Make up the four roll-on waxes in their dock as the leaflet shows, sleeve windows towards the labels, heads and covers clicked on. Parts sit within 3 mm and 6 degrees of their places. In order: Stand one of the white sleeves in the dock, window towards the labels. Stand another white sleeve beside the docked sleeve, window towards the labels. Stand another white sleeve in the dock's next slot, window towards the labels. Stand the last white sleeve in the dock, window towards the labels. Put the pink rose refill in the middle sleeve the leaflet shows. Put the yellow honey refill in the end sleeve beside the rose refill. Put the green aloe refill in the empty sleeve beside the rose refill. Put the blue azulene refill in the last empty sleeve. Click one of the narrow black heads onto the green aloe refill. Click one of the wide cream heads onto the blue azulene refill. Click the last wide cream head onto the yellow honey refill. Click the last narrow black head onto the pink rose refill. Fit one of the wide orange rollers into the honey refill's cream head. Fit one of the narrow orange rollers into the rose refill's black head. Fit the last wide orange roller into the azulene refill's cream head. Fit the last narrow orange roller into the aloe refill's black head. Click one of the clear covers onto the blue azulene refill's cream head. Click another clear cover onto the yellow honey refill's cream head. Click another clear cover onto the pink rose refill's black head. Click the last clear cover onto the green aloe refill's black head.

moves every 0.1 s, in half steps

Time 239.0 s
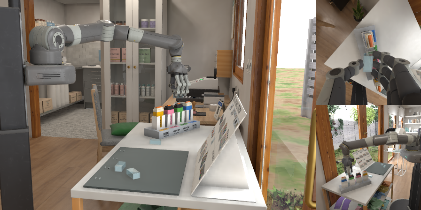C510 R528560686507599485557484419021t500476675i530520678m500520678r470519678e427476677

R562502535497458503500
R552514529499472502500
R537526518500488500500
R519522511
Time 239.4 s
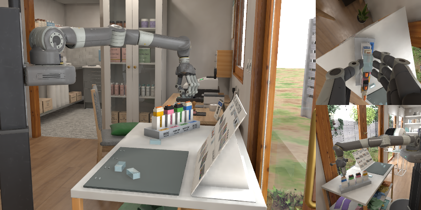C510 R540562692509598484574483435021t500476675i530520678m500520678r470519678e442484667

R503510505503500500500
hold
hold
hold
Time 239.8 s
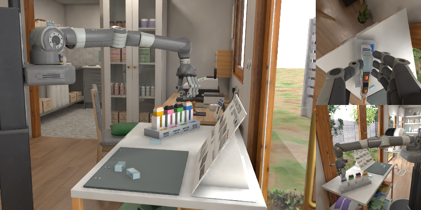C510 R540563692509598485574483435021t500476675i530520678m500520678r470519678e443485666

hold
R498498496505500494500
R493496489510502488500
R488498487512504486500
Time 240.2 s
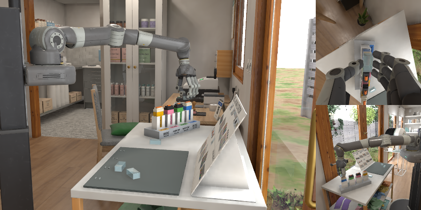C510 R540563691513599489573483434021t500476675i530520678m500520678r470519678e437481671

R489502488509502489500
R495502493505500494500
hold
hold
